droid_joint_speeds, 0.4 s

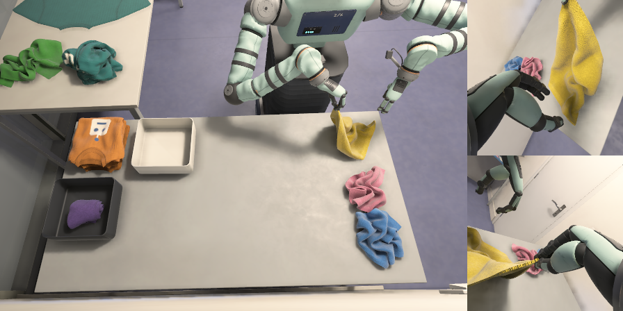R joints 58 33 -32 135 70 -101 66, 448 0 972, 25 25 -93, 66 66 36, 0, tips 12 34 105, 19 42 106, 5 38 104. L joints 69 81 -47 138 101 -86 75, 413 185 930, -16 3 -99, -88 45 16, 43, tips 13 -12 104, 18 -67 105, 3 -67 105. Torso joints 176. Base. Camera 995 -359 1797, -42 -1 -91, 5 100 -3

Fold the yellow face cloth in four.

[0.40, 0.14, 0.07, 0.05, 0.44, -0.51, 0.67, 1.00, 0.000, 0.000, 0.000, 0.000, 0.000, 0.000, 0.000, 0.000, 0.000, -0.19, 0.08, 0.17, 0.04, -0.15, 0.33, -0.41, 0.44, 0.001, 0.003, 0.000, 0.000, -0.003, 0.000, 0.000, 0.000, 0.000, 0.001, 0.000, 0.000, 0.000]
